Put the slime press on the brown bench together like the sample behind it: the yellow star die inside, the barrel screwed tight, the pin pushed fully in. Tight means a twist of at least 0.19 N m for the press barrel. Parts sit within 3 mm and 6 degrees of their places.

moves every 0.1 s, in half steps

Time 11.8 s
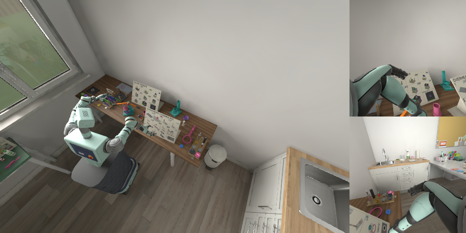C555 R453756392566566537548502412081t513490603i518589604m503590605e392790428 L334750474576565498465538414081t513510603i518411604m503411605e239783460

R500498497 L500496497
Lm500501500
Li498500500m500516499
L500498497i496500500m500537488
Li496500500m501547468
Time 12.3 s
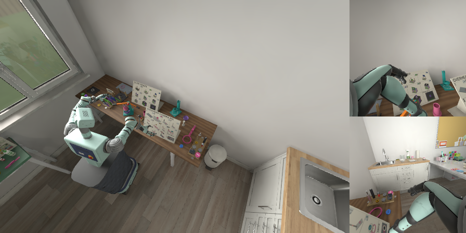C555 R453756392566566537548502412081t513490603i518589604m503590605e392790427 L334750474576565498465538414074t513510603i515411604m503437600e239783460

Li497500500m502536463
Lm501517472
hold
Lm500502494
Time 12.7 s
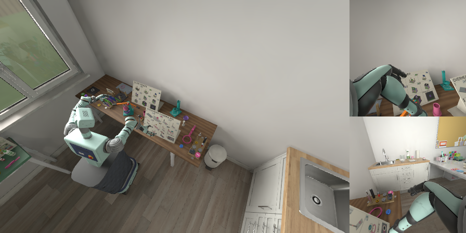C555 R453756392566566537548502412081t513490603i518589604m503590605e392790427 L334750474576565498465538414061t513510603i513411604m505463566e239783460

Lm500500496
L500496500
L497494506507498501500
L495490517516496501500e494502497
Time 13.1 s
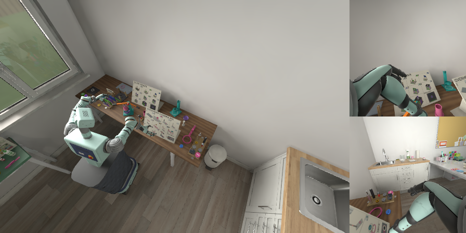C555 R453756392566566537548502412081t513490603i518589604m503590605e392790427 L333750475576565501466541415061t513511603i513411604m505463563e239783460

L492486530524496503500e488500495
L484482545536492505500e486498495
L477478555547488508500e481498491
L471474565557486514500e478498491
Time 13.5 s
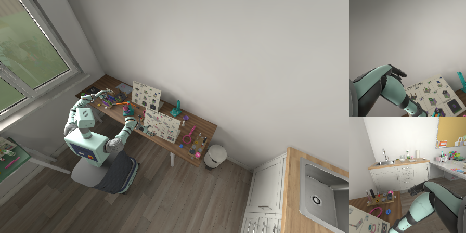C555 R453756392566566537548502412081t513490603i518589604m503590605e392790427 L329746488572565526468563429061t513511603i513411604m505463563e235782459

L460468574568482521500e475494488
L449464580576478529500e472494486
L442456582587474538500e471492484
L432454578596468549500
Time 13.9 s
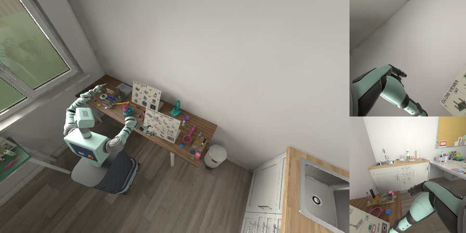C555 R453756392566566537548502412081t513490603i518589604m503590605e392790427 L317737508547549573457586471061t513511603i513411604m505463563e228779455

L423450573602462563500
L420446565607456575500e466484480
L420444552611452586500e471488479
L427446536613450599500e469484477
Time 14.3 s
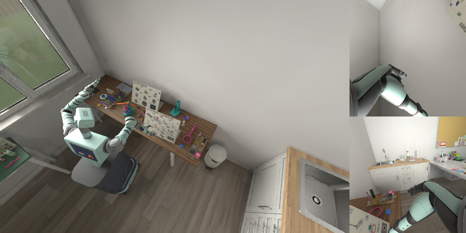C555 R453756392566566537548502412081t513490603i518589604m503590605e392790428 L298724522505487599414550511061t513511603i513411604m505463563e220775450

L437454522613448608500e470482476
L450470511613446616500e470482476
L463486502610448623500e472478475
L473510500604452629500
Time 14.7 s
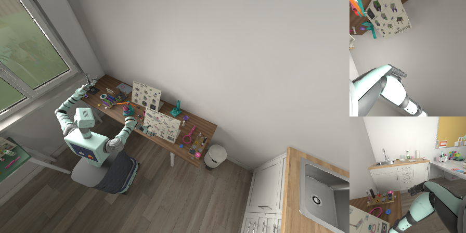C555 R453756392566566537548502412081t513490603i518589604m503590605e392790428 L288717524520421558411461477061t513511603i513411604m505463563e212769444

L477532501599458632500
L475560507593464635500
L465580514582472636500
L450592520568480634500
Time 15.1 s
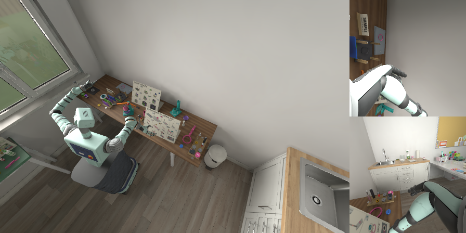C555 R453756392566566537548502412081t513490603i518589604m503590605e392790428 L283734526585451521484438423061t513511603i513411604m505463563e207764438

L433598520555488630500e488474478
Re496504499 L417596520543492625500e491480483
L405588516531496615500e492476485
L400574509521498602500e494478486
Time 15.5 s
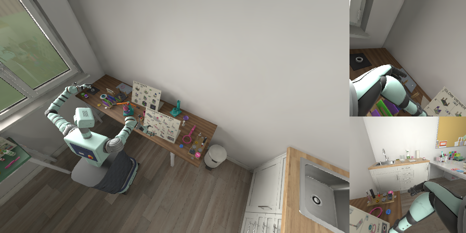C555 R453756392566566537548502412081t513490603i518589604m503590605e392790428 L263758530592532522531473409061t513511603i513411604m505463563e204757432

L400562504512500591500e495484488
L405546498504502579500e498486493
L418534493500502562500e498486493
L436522493498500547500e500494497
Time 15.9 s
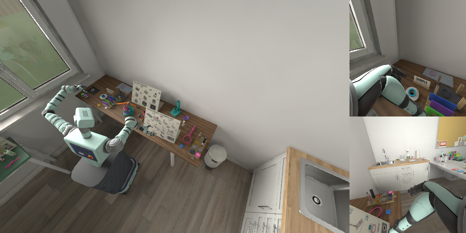C555 R453756392566566537548502412081t513490603i518589604m503590605e392790427 L242770531563574523538496408061t513511603i513411604m505463563e202753429

L456510492499500534500e502498504
L476504494498500520500
L491498495
hold
hold
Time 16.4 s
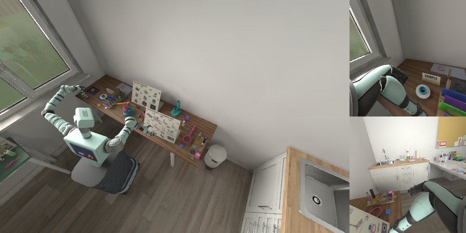C555 R453756392566566537548502412081t513490603i518589604m503590605e391790427 L237771530553582522539499408061t513511603i513411604m505463563e202752429

hold
hold
L503496494
L504494493
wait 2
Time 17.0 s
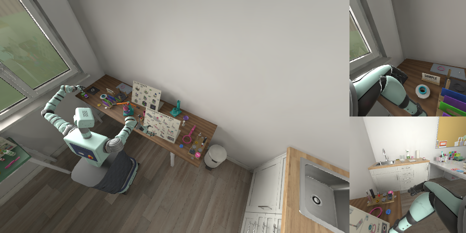C555 R453756392566566537548502412081t513490603i518589604m503590605e391790427 L237771530553582522539500408061t513511603i513411604m505463563e202752428

hold
L501524496t500495501i500504501
L500554494
L500576494t500495501i500505501
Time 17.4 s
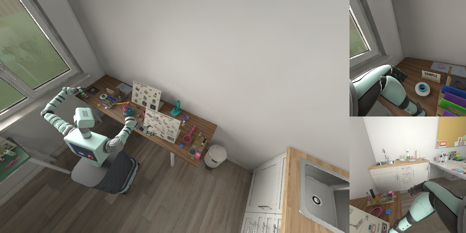C555 R453756392566566537548502412081t513490603i518589604m503590605e391790427 L237780530553582522539500408055t513506604i513415605m505463563e201752427

L500590497t500496501i500504501
L500596497t500491502i500510502m500500499
L501596496t500498500i500503500m501500500
L501594496t500495501i500505501
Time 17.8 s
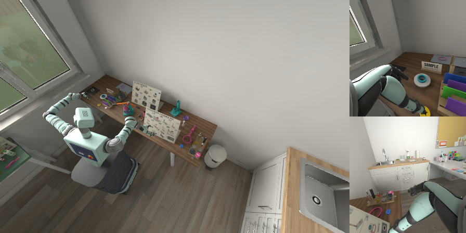C555 R453756392566566537548502412081t513490603i518589604m503590605e391790427 L237802530553582522538499408045t513501605i513422606m505463562e200760427

L501596496t500485501i500514501m500500498
L501596496t500501499i500498499m499500500
L501592496t500499500i500501500m499500500
L500574497t500492499i500509499m500500498
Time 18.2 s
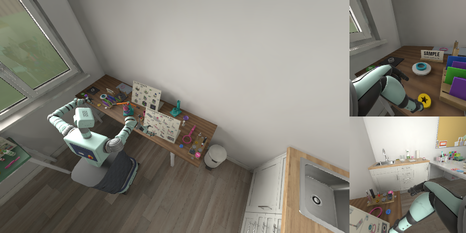C555 R453756392566566537548502412081t513490603i518589604m503590605e391790427 L237823530553582521538499408040t513497606i513425606m505463562e201772428

L500550497t500505499i500495499m501500501
L501526496
hold
hold
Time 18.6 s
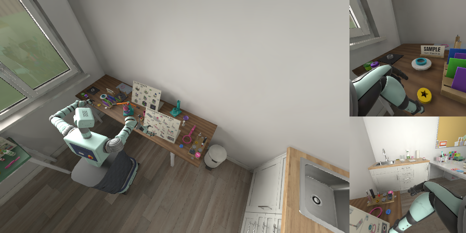C555 R453756392566566537548502412081t513490603i518589604m503590605e392790427 L237829529553582522538500408046t513501605i513421605m506463563e201777429

hold
hold
hold
L500494500
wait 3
Lt500495500i500505500
hold
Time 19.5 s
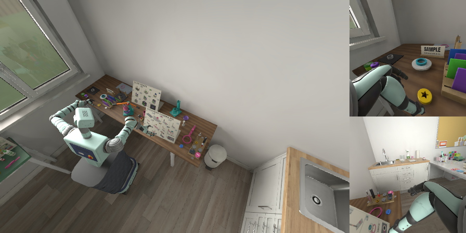C555 R453756392566566537548502412081t513490603i518589604m503590605e391790427 L237828530553582522539499408046t513501605i513421605m506463563e201777429

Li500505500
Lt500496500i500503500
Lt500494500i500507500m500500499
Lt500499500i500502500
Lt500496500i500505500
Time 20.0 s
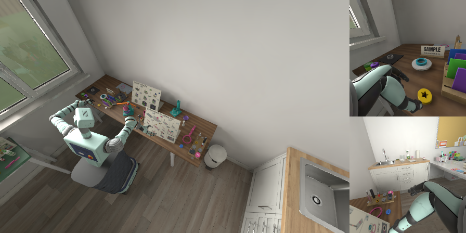C555 R453756392566566537548502412081t513490603i518589604m503590605e391790427 L237828530553582522539499408035t513494605i513429605m506463562e201777429

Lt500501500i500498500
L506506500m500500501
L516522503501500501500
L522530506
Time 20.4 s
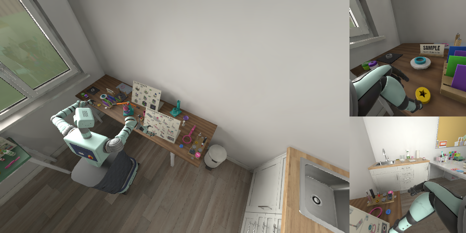C555 R453756392566566537548502412081t513490603i518589604m503590605e391790427 L239832531553582522538500408036t513494605i513428605m506463563e202779430

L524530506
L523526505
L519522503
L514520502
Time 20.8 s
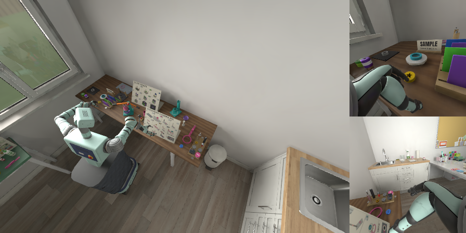C555 R453756392566566537548502412081t513490603i518589604m503590605e391790427 L243839532553582522538500408036t513494605i513428605m506463563e205785432

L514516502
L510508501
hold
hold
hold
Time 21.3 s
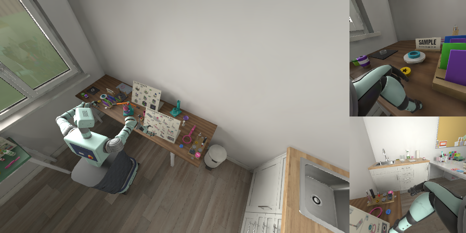C555 R453756392566566537548502412081t513490603i518589604m503590605e391790427 L245841533553582522539500408036t513494605i513428605m506463563e207787433

L490480493t500506500i500494500
L480464490t500507500i500493500
L475456486e484476488
L475454486
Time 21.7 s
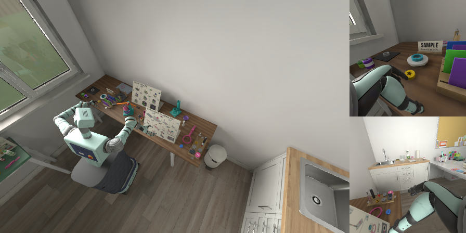C555 R453756392566566537548502412081t513490603i518589604m503590605e392790427 L241835531553582522539500408045t513500605i513421605m506463563e204783431

L477458487
L482464490
L490478493
hold
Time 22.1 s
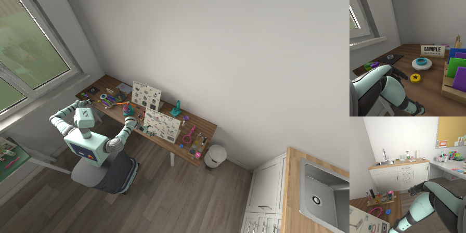C555 R453756392566566537548502412081t513490603i518589604m503590605e392790428 L237829530553582522539500408047t513501605i513421605m506463563e201777429

hold
hold
L496498513499488499500
L489502530496474499500
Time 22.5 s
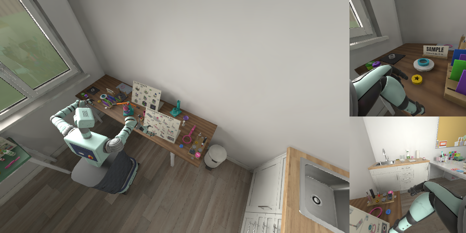C555 R453756392566566537548502412081t513490603i518589604m503590605e392790428 L236829532552582525544499410047t513501605i513421605m506463563e202778429

L489502539497468500500
L492496541501468501500
L493490537503468503500
L496488531504472501500
